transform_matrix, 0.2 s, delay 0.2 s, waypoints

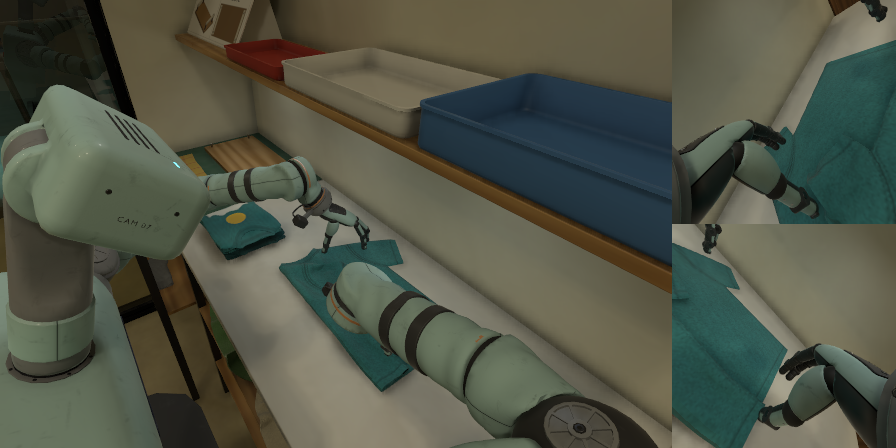R 542 -66 73, 3 0 -100, 100 -3 3, 49, tips 13 10 105, 18 71 105, 3 72 105. L 617 201 73, 1 -1 -100, -90 43 -1, 77, tips 13 6 105, 18 -83 105, 3 -86 105. Base. Camera 213 -346 609, 47 67 -57, 82 -58 -1
right matrix: 0.035 0.999 0.026 0.542 0.999 -0.035 -0.004 -0.066 -0.004 0.026 -1.000 0.073; gripper: 0.049; thumb: 0.013 0.010 0.105; index: 0.018 0.071 0.105; middle: 0.003 0.072 0.105
left matrix: -0.432 -0.902 0.011 0.617 -0.902 0.432 -0.008 0.201 0.003 -0.013 -1.000 0.073; gripper: 0.077; thumb: 0.013 0.006 0.105; index: 0.018 -0.083 0.105; middle: 0.003 -0.086 0.105
base: 0.000 0.000 0.000

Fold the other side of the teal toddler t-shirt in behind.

right matrix: 0.035 0.998 0.043 0.574 0.999 -0.034 -0.004 -0.066 -0.003 0.043 -0.999 0.079; gripper: 0.037; thumb: 0.012 0.014 0.104; index: 0.018 0.064 0.105; middle: 0.003 0.065 0.105
left matrix: -0.432 -0.902 0.013 0.649 -0.902 0.432 -0.008 0.200 0.002 -0.016 -1.000 0.078; gripper: 0.067; thumb: 0.013 0.002 0.105; index: 0.017 -0.075 0.105; middle: 0.003 -0.079 0.105
